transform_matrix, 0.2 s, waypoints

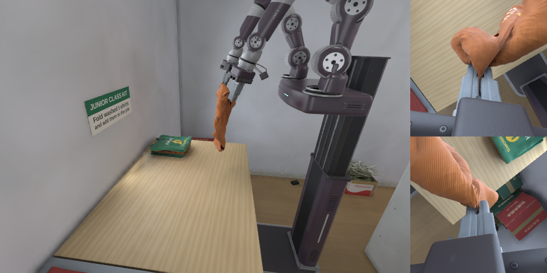R 429 -199 466, 29 -1 -96, 87 -42 26, 3. L 381 121 462, 32 -7 -95, -69 -70 -18, 6. Base. Camera 400 965 647, 10 -91 -40, -99 -12 2
right matrix: 0.403 0.869 0.286 0.429 0.908 -0.419 -0.006 -0.199 0.114 0.262 -0.958 0.466; gripper: 0.003
left matrix: 0.647 -0.693 0.318 0.381 -0.713 -0.698 -0.068 0.121 0.269 -0.183 -0.946 0.462; gripper: 0.006
base: 0.000 0.000 0.000

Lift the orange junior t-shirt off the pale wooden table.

right matrix: 0.402 0.868 0.291 0.434 0.908 -0.419 -0.005 -0.199 0.118 0.266 -0.957 0.466; gripper: 0.001
left matrix: 0.647 -0.693 0.320 0.379 -0.714 -0.697 -0.067 0.124 0.269 -0.185 -0.945 0.464; gripper: 0.005
base: -0.001 0.000 0.000
